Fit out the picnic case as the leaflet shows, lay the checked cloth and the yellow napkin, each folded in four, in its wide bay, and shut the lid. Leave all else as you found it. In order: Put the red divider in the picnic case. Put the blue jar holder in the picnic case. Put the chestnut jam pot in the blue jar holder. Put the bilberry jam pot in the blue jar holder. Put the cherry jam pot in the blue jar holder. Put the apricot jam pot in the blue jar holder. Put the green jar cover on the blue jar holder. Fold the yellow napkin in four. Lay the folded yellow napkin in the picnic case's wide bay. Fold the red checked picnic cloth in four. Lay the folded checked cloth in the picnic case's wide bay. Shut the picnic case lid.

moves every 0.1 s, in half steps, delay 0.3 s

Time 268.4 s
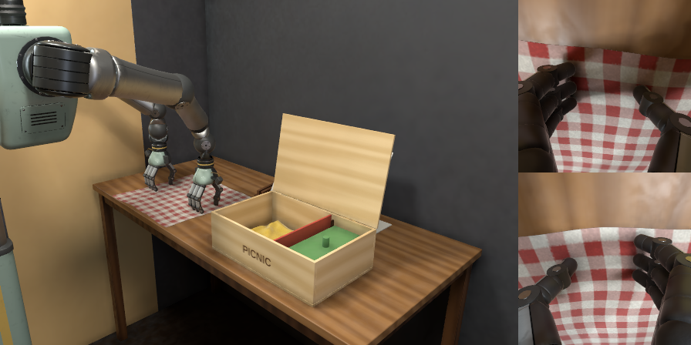C519 R451653616500600499428499431065t500458644i523541646m500541647r477541646e442541554 L400652670499600499572501569065t500543645i523459646m500460646r477458646e345534649

hold
R498506496t500503500i500497500m500497500r500496500 L498506496t500496500i500503500m500504500r500504500
R498504496t500505500i500495500m500495500r500495500 Lt500495500i500505500m500505500r500505500
L498504496
R497504494t500505500i500495500m500495500r500495500 Lt500495500i500505500m500505500r500505500
Rt500505500i500495500m500495500r500495500 L497502497t500495500i500505500m500505500r500505500
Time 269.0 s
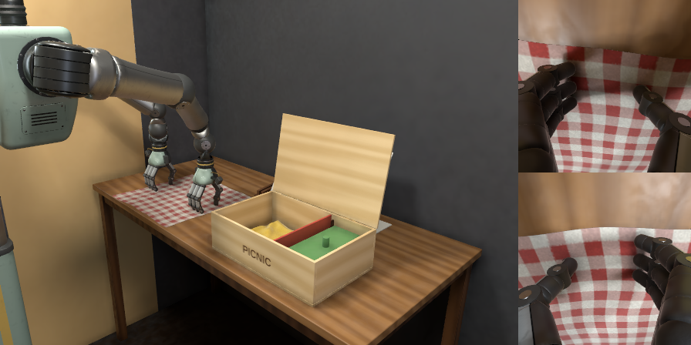C519 R451653616500600499428499431063t500459645i523540646m500540647r477540646e443540553 L400652670499600499572501569064t500543645i523460647m500460647r477459647e345534649

Ri500495500m500495500r500495500 Lt500495500i500505500m500505500r500505500
Rt500505500i500495500m500495500r500495500 Lt500495500i500505500m500505500r500505500
Rt500505500i500495500m500495500r500495500 Lt500495500i500505500m500505500r500505500
Ri500495500m500495500r500495500 Lt500495500i500505500m500505500r500505500
Rt500505500i500495500m500495500r500495500 Lt500495500i500505500m500505500r500505500
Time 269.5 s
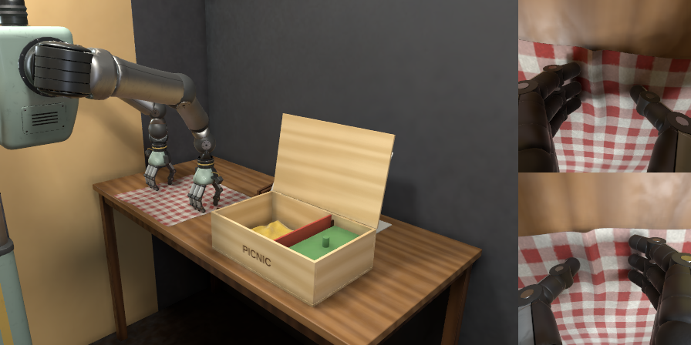C519 R451653616500600499428499431053t500463645i523533646m500533647r477534646e443540553 L400652670499600499572501569053t500538645i523467647m500467647r477466647e345534649

Ri500495500m500495500r500495500 Lt500495500i500505500m500505500r500505500
Rt500505500i500495500m500495500r500495500 Lt500495500i500506500m500505500r500505500
Ri500495500m500495500r500495500 L498504496t500495500i500506500m500505500r500505500
Rt500505500i500495500m500495500r500495500 Lt500495500i500505500m500505500r500505500
Ri500495500m500495500r500495500 Lt500495500i500506500m500505500r500505500
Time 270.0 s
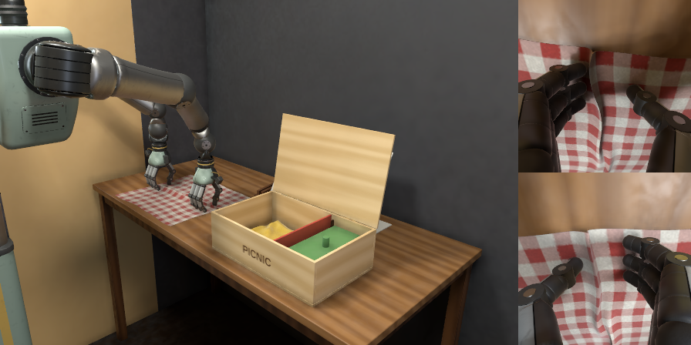C519 R451653616500600499428499431044t500466645i523527646m500527647r477528646e443540553 L400652670500600500572501569043t500534645i523472647m500473647r477471647e345534649

Rt500504500i500495500m500495500r500495500 Lt500494500i500506500m500505500r500505500
Rt500504500i500495500m500495500r500496500 L497502497i500506500m500505500r500505500
Rt500504500i500495500m500495500r500496500 Lt500494500i500506500m500505500r500505500
Rt500504500i500495500m500495500r500496500 L497504497t500494500i500506500m500505500r500505500
Rt500504500i500495500m500495500r500496500 Li500506500m500505500r500505500
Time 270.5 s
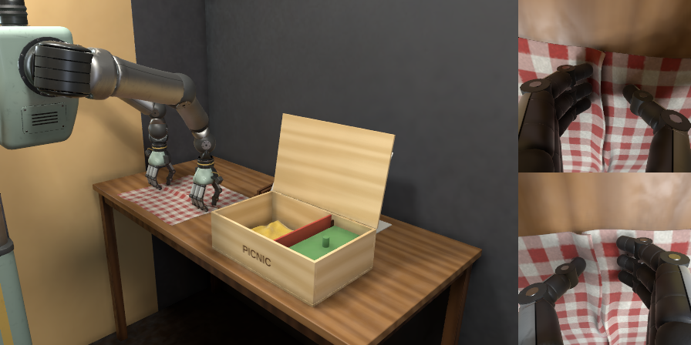C519 R451653616500600499428499431034t500469645i523521646m500521647r477522646e443540553 L400652670500600500572500569032t500529645i523480647m500480647r477478646e345534649

Rt500504500i500495500m500495500r500496500 Lt500495500i500506500m500505500r500505500
Rt500504500i500495500m500495500r500496500 Lt500495500i500506500m500505500r500505500
Rt500504500i500495500m500495500r500496500 Lt500495500i500506500m500505500r500505500
Rt500504500i500495500m500495500r500496500 Lt500495500i500506500m500505500r500505500
Rt500504500i500495500m500495500r500496500 L498502496t500495500i500506500m500505500r500505500
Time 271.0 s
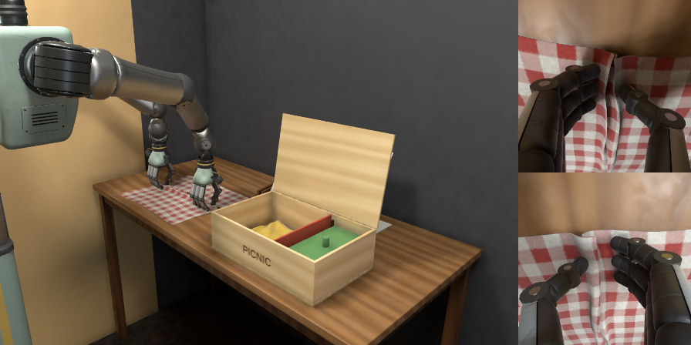C519 R451653616500600499428499431024t500473645i523514646m500514647r477516646e443540553 L400652670500600500572500569019t500523645i523488647m500486647r477485647e345534649

Rt500504500i500495500m500495500r500496500 Lt500495500i500506500m500505500r500505500
Rt500504500i500495500m500495500r500496500 L498504496t500495500i500506500m500506500r500505500
R498504493t500504500i500495500m500495500r500496500 Lt500495500i500505500m500506500r500505500
Rt500504500i500495500m500495500r500496500 Lt500494500m500506500r500505500
Rt500504500i500495500m500494500r500496500 L497504497t500499499i500503499r500506499
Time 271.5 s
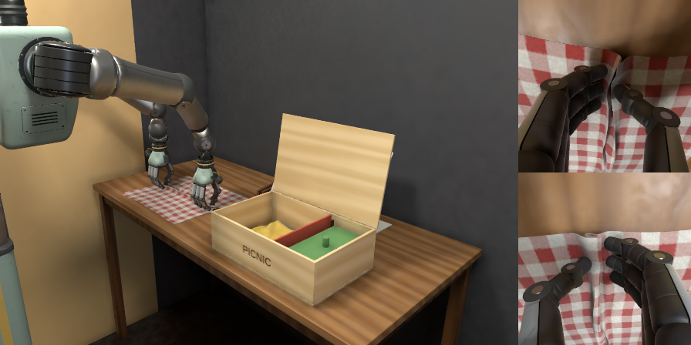C519 R451652616499600499428499431014t500476645i523507647m500508647r477511646e443540553 L400652670500600500572501569007t500518645i523495647m500493647r477491647e345534649

Rt500500501i500496500r500496500 L497504497t500498499m500503499r500503500
R498504496m500499499r500496500 L497504497t500493497i500504498m500505498r500502499
Rr500496500 Lt500488495i500506497m500507496r500503498
Rt500500499r500495500 Lt500484494i500507497m500509496r500505497
Rt500502500m500499500r500500499
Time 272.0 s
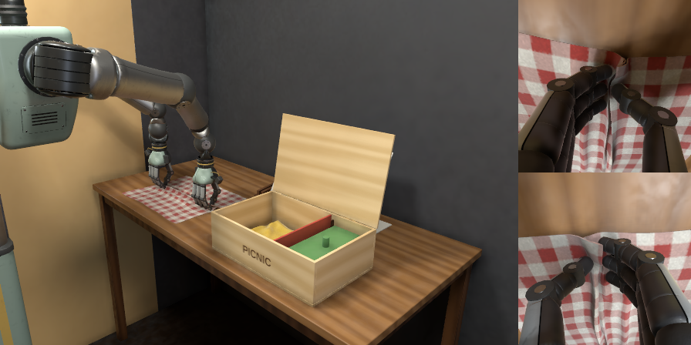C519 R451652616499600499428499431009t500477645i523501647m500504648r477506646e443540554 L400652669499600499572501569003t500517645i523499647m500496648r477498647e345534649

R498504493t500507498i500497499m500496499r500498499
Rt500512497i500494498m500493498r500497498 Lt500488495
Rt500514495i500493497m500492497r500495498
Rr500495498
Rt500510496m500493497
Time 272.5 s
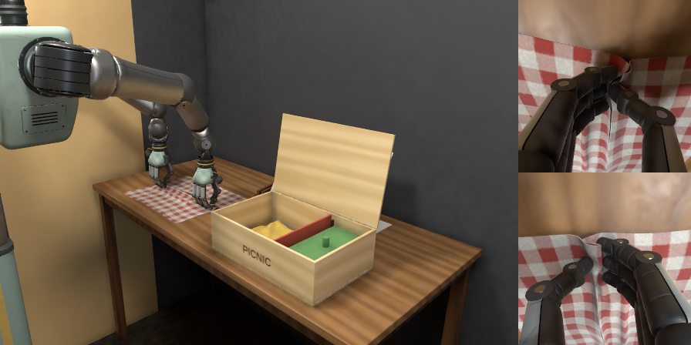C519 R451652616499600499428499431006t500479645i523499646m500503647r477503646e443540553 L400652669499600499572501569000t500513644i523505644m500496647r477500645e345534649

hold
hold
R496480496 L500480494
R494460497e513484495 L501460493
R497450500 L503450494
R497454497 L503454494500500503500
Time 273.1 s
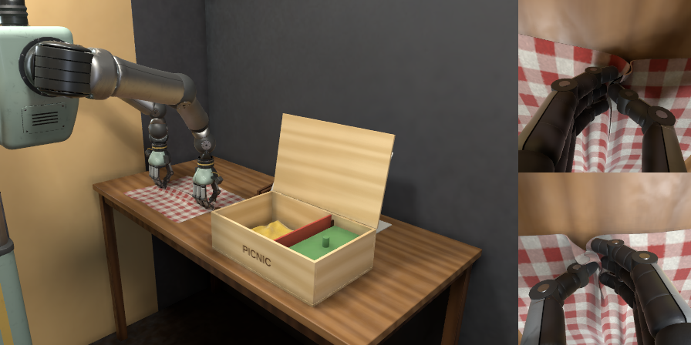C519 R451651616499600499428498431001t500484643i523495645m500502646r477499644e444539553 L400651669499600499572501569000t500513644i523505644m500495648r477501645e344533650

R496470496 L503472494
L501490496
hold
hold
hold
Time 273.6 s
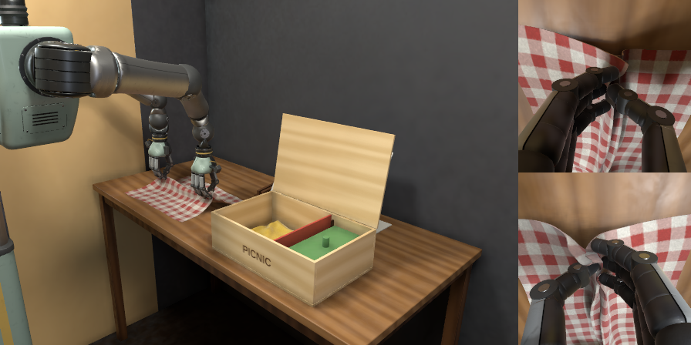C519 R450642617499600499428499431000t500485643i523495645m500503647r477499644e447534552 L401642669498600499572502569000t500512644i523506644m500495648r477502644e343527651

hold
hold
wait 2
R496468493 L496466493
R491434489 L491434489
R490404485 L488404486500498497500
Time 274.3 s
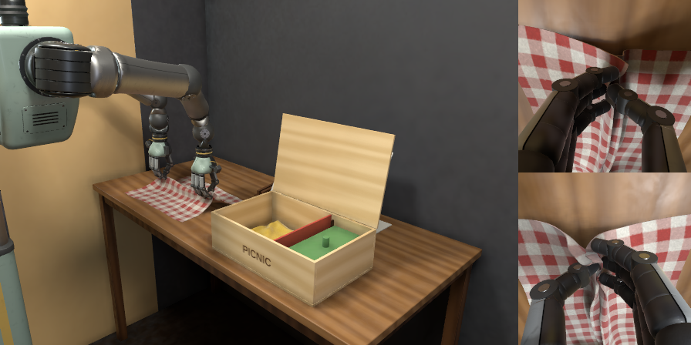C519 R450643617499600499428499431000t500485643i523495645m500503647r477499644e447534552 L401642669498600499572502569000t500512644i523506644m500495648r477502644e343527651

R485392481r500498500 L485392481
R482382475 L485380475
R479382467500500503500e527420471 L482382464e466436501
R475398441497500506500e530412459 L475398441496502504500e469442498
R469422413493502507500t500509497r500499499e531420449 L470420418495502506500e479444494
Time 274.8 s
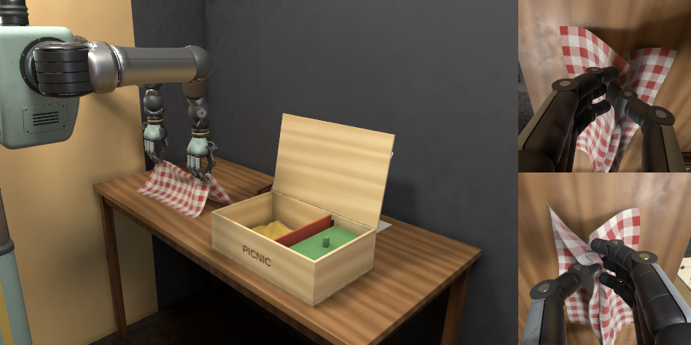C519 R446614612499600500428499431000t500485643i523495644m500503647r477498644e457517545 L397614664500600500572501569000t500512644i523506644m500495648r477502644e332513654

R465452394492502509500e538450439 L467450395492500509500e490458493
R463476381490500510500e543480433 L466474381490500510500e497480497
R463494378490500510500e540488434 L468492377490500510500e508488497
R463500378490500510500e532480437 L466498378489500509500e518480492
R463502378490500510500e529486437 L465500377489500509500e522486494
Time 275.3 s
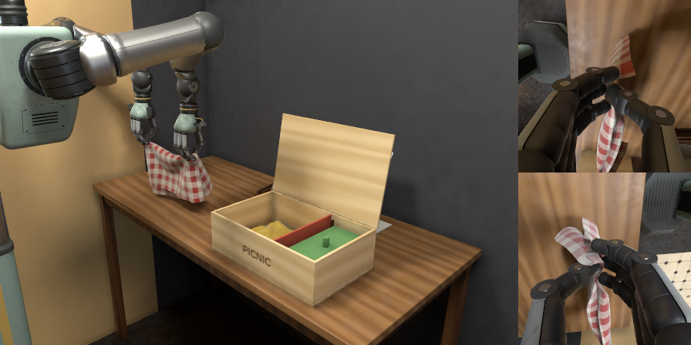C519 R438599590494600495428492431000t500485643i523495644m500503647r477498644e468500529 L389599642494600495573508568000t500512644i523506644m500495648r477502644e325501653

R463500378490500510500m500491496 L466498378492500509500e530498495
R465500385490500510500 L468500385492500509500e534506496
R470500398490500507500 L471500396490500507500e531506496
R475500419492500506500 L477500419492500506500
R480500443 L483500443495500506500
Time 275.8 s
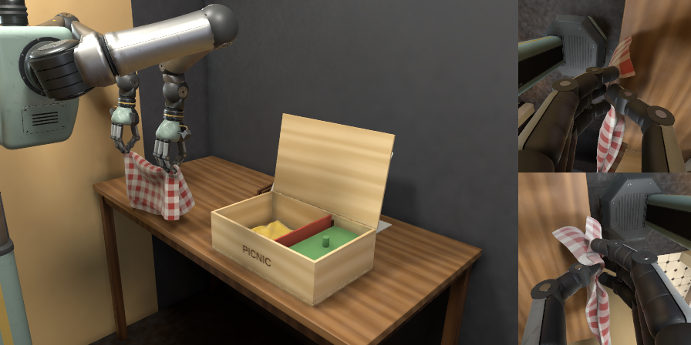C519 R429599558486598488429481432000t500486643i523495644m500504647r477498644e476498510 L379599610486598488571518567000t500512644i523506644m500495648r477502644e330498651

R488500469497500503500 L490498469
hold
R497500497499500501500 L499500499
R497498500
hold
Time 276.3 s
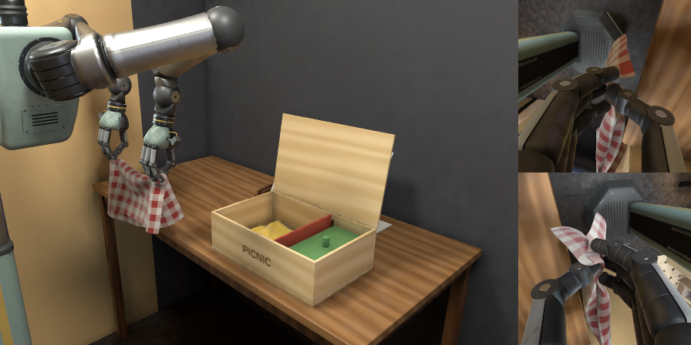C519 R425600544482597484430476433000t500486643i523495644m500504647r477498644e479499503 L376599597483597484571524567000t500512644i523506644m500495648r477502644e336499651

hold
hold
R497498500
hold
hold
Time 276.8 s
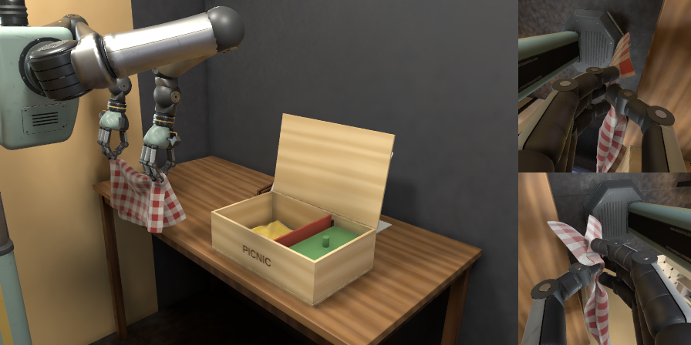C519 R425600544482597484430476433000t500486643i523495644m500504647r477498644e479499503 L376599597483597484571524567000t500512644i523506644m500495648r477502644e336499651

R499500499
hold
L497498497
hold
hold
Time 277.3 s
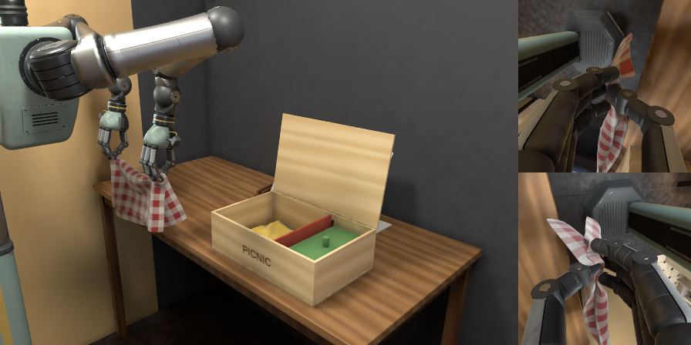C519 R424600545482597484430476433000t500486643i523495644m500504647r477498644e479499503 L376599597483597484571524567000t500512644i523506644m500495648r477502644e336499651

hold
hold
hold
hold
hold
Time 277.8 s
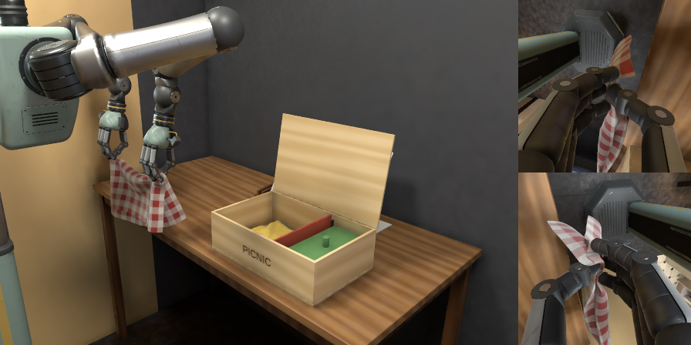C519 R424600545482597484430476433000t500486643i523495644m500504647r477498644e479499503 L375599597483597484571524567000t500512644i523506644m500495648r477502644e335499651

hold
hold
hold
hold
hold
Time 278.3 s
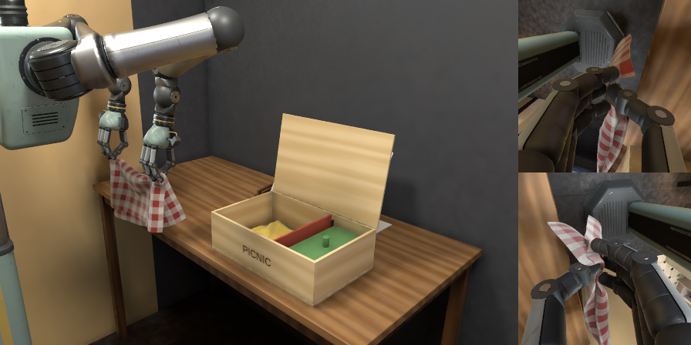C519 R424600545482597484430476433000t500486643i523495644m500504647r477498644e479499503 L375599597483597484571524567000t500512644i523506644m500495648r477502644e335499651

hold
hold
hold
hold
R499504499 L499504499
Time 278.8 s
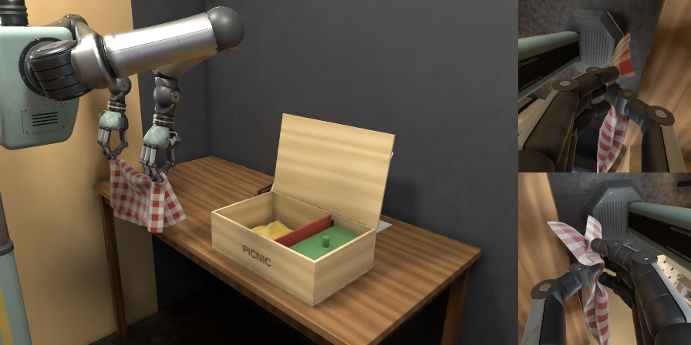C519 R424600545482597484430476433000t500486643i523495644m500504647r477498644e479499503 L375599597483597484571524567000t500512644i523506644m500495648r477502644e335499651

R499530499 L499530499
R499560499 L499560499
R501588499r500498500 L500588500
R503606500e501566531 L501606501500502500500e530566500
R513608509503500497500 L512606511501502499500e531562499
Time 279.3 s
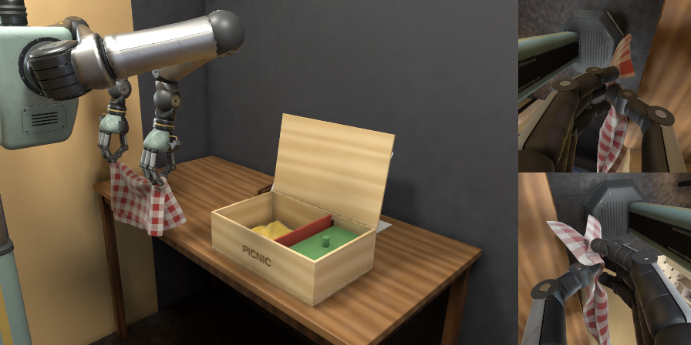C519 R424606545482597484430476433000t500486643i523495644m500504647r477498644e479504505 L375606596482597484571524567000t500512644i523506644m500495648r477502644e337504651

R528600523503500494500m500490496 L525600526504500496500e527562495
R548582539505502494500t500509497 L544582544505500494500e527548492
R563560553505500494500 L559560557504500493500e528528491
R571548561507500493500 L567548566507500493500
R571544564507500493500 L569544567507500493500
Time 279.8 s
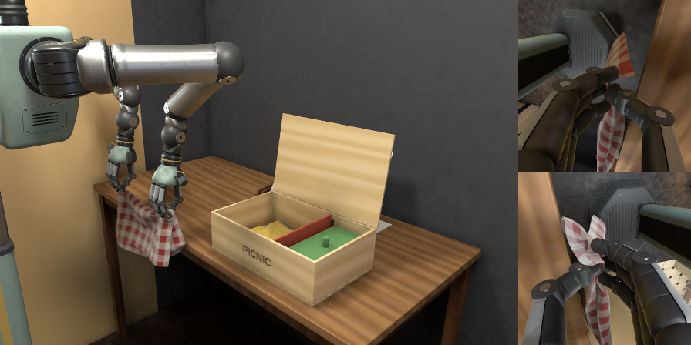C519 R431634550484598485429478433000t500486643i523495644m500504647r477497645e478520513 L382633602484598485571522566000t500512644i523506644m500495648r477502644e346520650

R574534567508500494500t500509496r500498499 L572536570507500493500
R576526568507500496500 L573526571507500493500
R577518570505500494500 L575518572505500494500
R577512570505500494500 L575512572505500494500
R576508568505500494500 L573510571505500494500
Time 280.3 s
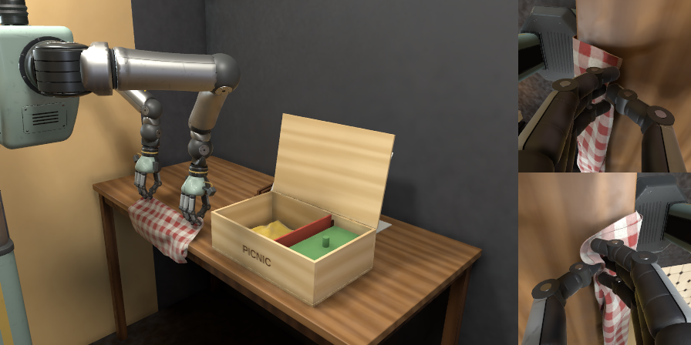C519 R453646571489599490428486432000t500486644i523495644m500504648r477497645e474526521 L404645623490599490573514567000t500512644i523506644m500495648r477502644e354526646

R571508561505500494500e472530542 L569508567505500494500
R560506550 L556506555e540530469
R542504537503502497500 L540504540503500497500
R523500522 L521502522
R506498505503500497500 L506498505
